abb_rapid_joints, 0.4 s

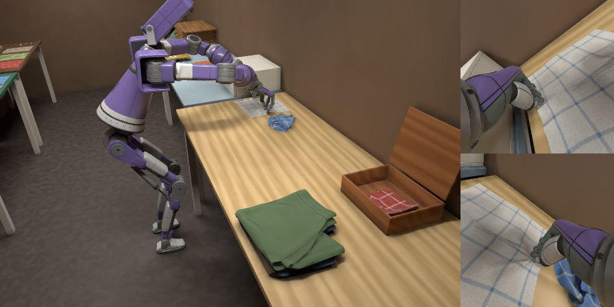R joints 115 18 -109 70 55 -51 73, 670 -50 31, 0 0 -100, 100 0 0, 0, tips 13 39 124, 21 46 124, 4 50 126, -13 47 122. L joints 119 32 -115 74 60 -41 64, 674 170 30, 0 0 -100, -100 1 0, 0, tips 13 -47 123, 22 -48 125, 3 -46 124, -13 -47 121. Torso joints 382. Base. Camera -69 -1841 820, 24 84 -49, 95 -30 -5
T_ROB_R: MoveAbsJ [115.2,17.6,-109.5,70.0,54.7,-51.0,72.6], vmax, fine, tool0;
T_ROB_R: g_MoveTo 0.0;
T_ROB_R: Set_thumb [12.9,39.2,124.4];
T_ROB_R: Set_index [20.8,45.5,124.0];
T_ROB_R: Set_middle [4.4,50.2,125.7];
T_ROB_R: Set_ring [-13.0,47.3,121.6];
T_ROB_L: MoveAbsJ [118.8,31.9,-115.5,74.1,59.9,-40.9,63.8], vmax, fine, tool0;
T_ROB_L: g_MoveTo 0.0;
T_ROB_L: Set_thumb [12.8,-47.2,122.6];
T_ROB_L: Set_index [21.9,-47.8,124.9];
T_ROB_L: Set_middle [2.5,-46.2,124.4];
T_ROB_L: Set_ring [-12.8,-47.1,121.2];
Set_torso [381.7];
Set_base [0.0,0.0,0.0];

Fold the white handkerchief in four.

T_ROB_R: MoveAbsJ [116.7,18.3,-108.6,71.4,56.0,-52.5,71.6], vmax, fine, tool0;
T_ROB_R: Set_thumb [18.9,72.3,108.0];
T_ROB_R: Set_index [18.7,28.2,115.3];
T_ROB_R: Set_middle [4.9,40.1,120.5];
T_ROB_R: Set_ring [-13.0,48.0,121.6];
T_ROB_L: MoveAbsJ [121.4,32.2,-116.6,75.2,62.2,-41.6,63.1], vmax, fine, tool0;
T_ROB_L: Set_thumb [14.8,-42.2,124.6];
T_ROB_L: Set_index [20.9,-50.7,125.9];
T_ROB_L: Set_middle [3.5,-50.2,125.4];
T_ROB_L: Set_ring [-12.8,-51.1,121.2];
Set_base [0.0,0.2,0.0];
